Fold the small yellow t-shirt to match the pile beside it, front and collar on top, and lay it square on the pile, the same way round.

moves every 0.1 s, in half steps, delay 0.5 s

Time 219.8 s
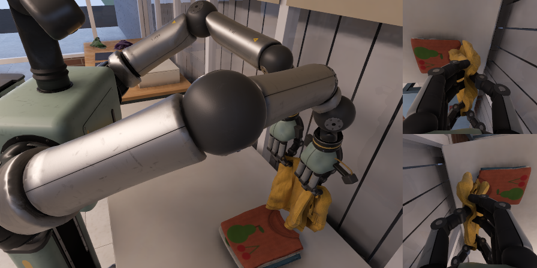C533 R576616372515598514409519463003t500495643i523506644m500516647r477506644e503533317 L565616397521598501590481539005t500508643i523492645m500485647r477491645e498528449

L497498499
R497498499
hold
hold
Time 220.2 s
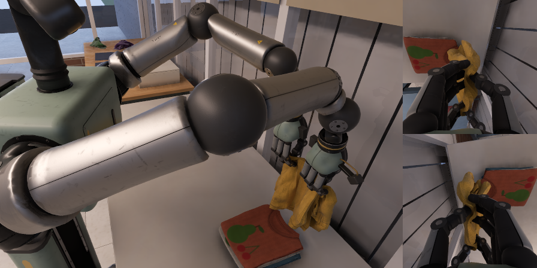C533 R578616373517598515410521462003t500495643i523506644m500516647r477506645e504535318 L567616398522598502589480540005t500508643i523492645m500485647r477491645e498529448

R496498498
L496496498
R496498498
hold
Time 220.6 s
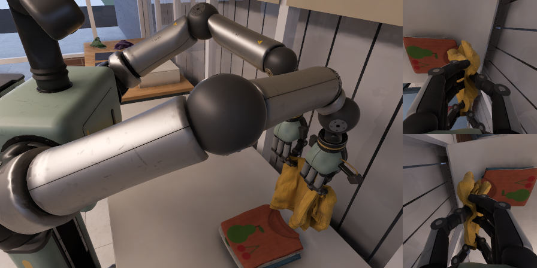C533 R578616373517597515410521462003t500495643i523506644m500516647r477506645e504535318 L567617398522598502589480540005t500508643i523492645m500485647r477491645e498529448

hold
hold
hold
hold
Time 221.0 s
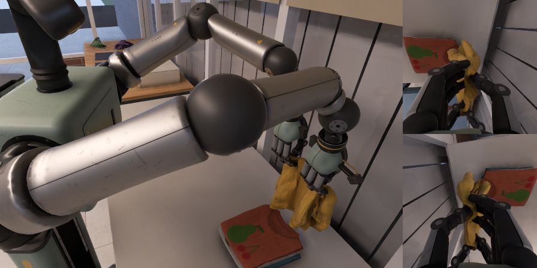C533 R578616372517597515410521462003t500495643i523506644m500516647r477506644e504535318 L567616398522598502589480540005t500508643i523492645m500485647r477491645e498529448

hold
hold
hold
hold
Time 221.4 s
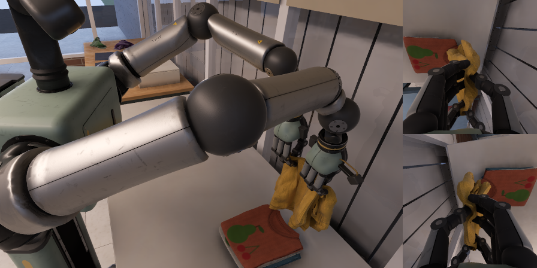C533 R578616372517597515410521462003t500495643i523506644m500516647r477506645e504535318 L567616398522598502589480540005t500508643i523492645m500485647r477491645e498529448

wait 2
R497500499 L497500499
R496502498 L497504499
R496508498 L496508500502500499500
R494512499 L494512499
R493516497 L493516497
R492520495501500497500 L493520497501500497500
